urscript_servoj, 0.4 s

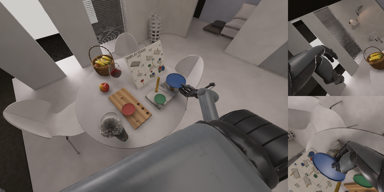R joints -24 15 30 112 59 -55 125, 444 -505 877, 97 25 1, 5 -16 -99, 0, tips 17 38 123, 24 54 124, 6 52 124, -13 49 121. L joints 19 42 17 122 46 -67 5, 614 361 1238, 61 -9 -79, -77 19 -61, 60, tips 17 -9 124, 27 -85 125, 6 -85 125, -16 -85 121. Torso joints 706. Base. Head -24 55. Camera 116 -30 1449, 52 -23 -82, -41 -91 0
servoj([-0.4172, 0.2571, 0.5172, 1.9616, 1.0255, -0.9580, 2.1775]) # right
rq_move(255) # right
set_thumb([0.017, 0.038, 0.123]) # right
set_index([0.024, 0.054, 0.124]) # right
set_middle([0.006, 0.052, 0.124]) # right
set_ring([-0.013, 0.049, 0.121]) # right
servoj([0.3316, 0.7407, 0.3002, 2.1227, 0.8101, -1.1740, 0.0831]) # left
rq_move(96) # left
set_thumb([0.017, -0.009, 0.124]) # left
set_index([0.027, -0.085, 0.125]) # left
set_middle([0.006, -0.085, 0.125]) # left
set_ring([-0.016, -0.085, 0.121]) # left
set_torso([0.706])
set_base([0.000, 0.000, 0.0000])
set_head([-0.4236, 0.9675])

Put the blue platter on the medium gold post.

servoj([-0.4151, 0.2553, 0.5159, 1.9543, 1.0279, -0.9527, 2.1701]) # right
set_thumb([0.021, 0.066, 0.110]) # right
set_index([0.023, 0.036, 0.116]) # right
set_middle([0.006, 0.045, 0.121]) # right
set_ring([-0.013, 0.046, 0.119]) # right
rq_move(95) # left
set_ring([-0.017, -0.086, 0.121]) # left
set_base([0.000, 0.000, -0.0001])
